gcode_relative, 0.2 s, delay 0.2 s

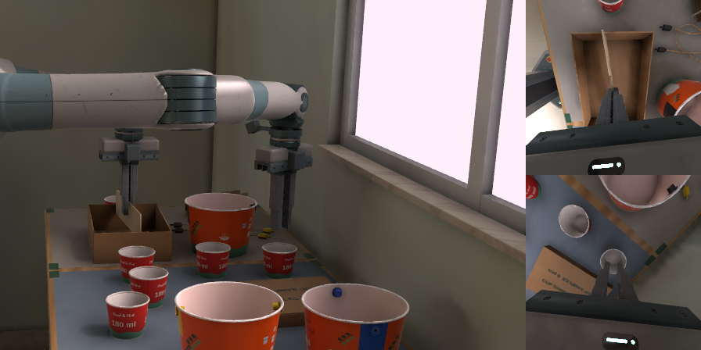R 738 -128 116, 0 0 -100, 87 50 0, 18. L 447 120 89, 0 0 -100, 99 12 0, 3. Base. Camera 246 -1674 557, 27 94 -21, 96 -27 5

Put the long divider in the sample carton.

T2 G91 G1 X-0.3 Y-0.1 Z-13.1 A0.1 B-0.2 C-0.3 S3.7
